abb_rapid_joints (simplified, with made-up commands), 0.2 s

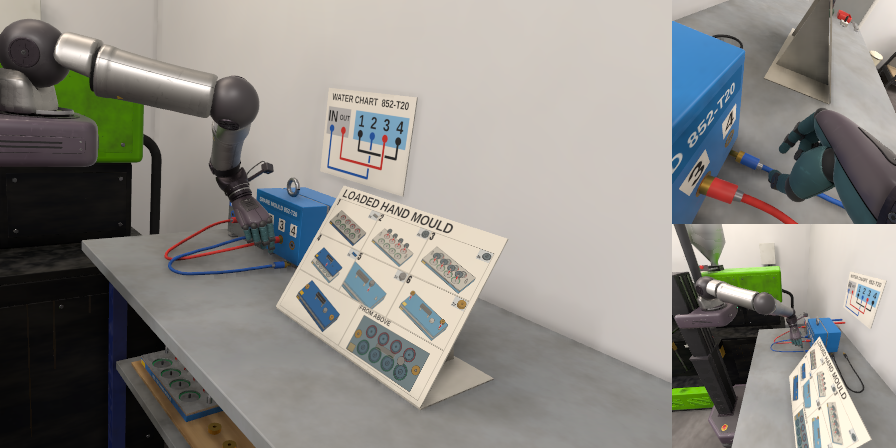R joints 28 98 62 89 55 -93 -9, 570 -3 62, 31 -2 -95, -8 -100 0, 13, tips 15 27 124, 16 67 125, 6 44 74, -10 40 66, -22 39 60. Torso joints 903. Base. Camera -128 -1103 464, 62 74 -24, 78 -62 11
MoveAbsJ [28.2,98.0,62.0,88.6,55.2,-93.4,-8.7], v10, fine, tool0;
g_MoveTo 13.2;
Set_thumb [15.3,27.1,124.2];
Set_index [15.5,66.9,125.1];
Set_middle [6.1,43.6,74.1];
Set_ring [-9.9,40.0,66.0];
Set_little [-21.6,39.0,59.8];
Set_torso [902.8];
Set_base [0.0,0.0,0.0];

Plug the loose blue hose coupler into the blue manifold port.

MoveAbsJ [27.1,99.6,61.1,85.1,54.2,-91.6,-8.9], v80, fine, tool0;
Set_thumb [15.3,27.2,124.2];
Set_index [15.4,66.6,125.1];
Set_middle [6.5,43.8,74.6];
Set_ring [-9.9,40.0,66.1];
Set_little [-21.4,39.0,59.9];
Set_base [0.0,-0.1,0.0];
